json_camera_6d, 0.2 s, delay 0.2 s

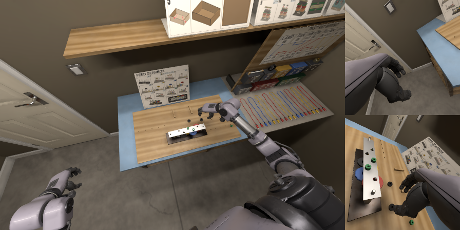R 231 7 833, -1 46 89, -88 -42 21, 44, tips 15 18 124, 23 76 125, 5 76 125, -11 40 66, -27 38 59. L -477 322 582, 0 47 88, 49 77 -41, 44, tips 15 -18 124, 23 -76 126, 5 -76 125, -13 -76 122, -34 -77 109. Base. Head -29 62. Camera 871, 0 -47 -88
{"right": {"position": [0.231, 0.007, 0.833], "rotation": [-0.467, 0.782, -0.412, -0.884, -0.416, 0.212], "gripper": 0.044, "thumb": [0.015, 0.018, 0.124], "index": [0.023, 0.076, 0.125], "middle": [0.005, 0.076, 0.125], "ring": [-0.011, 0.040, 0.066], "little": [-0.027, 0.038, 0.059]}, "left": {"position": [-0.477, 0.322, 0.582], "rotation": [0.872, -0.431, 0.232, 0.489, 0.770, -0.410], "gripper": 0.044, "thumb": [0.015, -0.018, 0.124], "index": [0.023, -0.076, 0.126], "middle": [0.005, -0.076, 0.125], "ring": [-0.013, -0.076, 0.122], "little": [-0.034, -0.077, 0.109]}, "base": [0.000, 0.000, 0.000], "head": [-0.512, 1.081]}

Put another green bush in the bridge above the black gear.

{"right": {"position": [0.299, -0.014, 0.900], "rotation": [-0.314, 0.835, -0.452, -0.949, -0.280, 0.142], "gripper": 0.044, "thumb": [0.015, 0.017, 0.124], "index": [0.024, 0.077, 0.125], "middle": [0.005, 0.076, 0.125], "ring": [-0.011, 0.040, 0.066], "little": [-0.027, 0.038, 0.059]}, "left": {"position": [-0.477, 0.322, 0.582], "rotation": [0.872, -0.430, 0.233, 0.489, 0.769, -0.410], "gripper": 0.044, "thumb": [0.014, -0.017, 0.124], "index": [0.024, -0.076, 0.126], "middle": [0.005, -0.076, 0.125], "ring": [-0.014, -0.076, 0.122], "little": [-0.035, -0.077, 0.109]}, "base": [0.000, 0.000, 0.000], "head": [-0.510, 1.079]}
